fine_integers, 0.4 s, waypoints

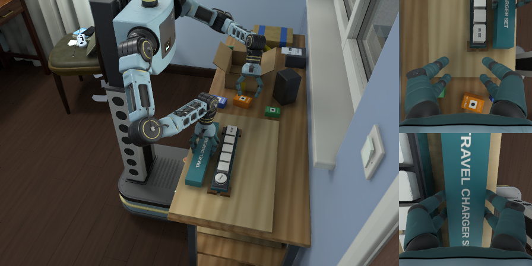R 314 -233 45, 0 -25 -97, -100 2 0, 58, tips 19 -37 131, 19 38 131, -19 38 131, -19 -37 131. L 463 20 181, 0 -48 -88, -100 1 -1, 57, tips 19 37 131, 19 -37 131, -19 -37 131, -19 37 131. Base. Camera 500 -1156 1045, -16 71 -69, 98 22 0
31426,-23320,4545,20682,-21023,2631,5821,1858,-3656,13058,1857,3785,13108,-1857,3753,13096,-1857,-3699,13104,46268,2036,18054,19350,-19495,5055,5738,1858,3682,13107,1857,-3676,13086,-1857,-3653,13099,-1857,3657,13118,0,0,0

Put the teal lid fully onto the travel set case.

35479,-23579,10598,20665,-21020,2648,4516,1858,-3487,13068,1857,3536,13107,-1857,3496,13101,-1857,-3585,13100,46266,2054,18055,19354,-19499,5049,5748,1858,3732,13105,1857,-3711,13087,-1857,-3637,13126,-1857,3689,13120,-4,-7,2
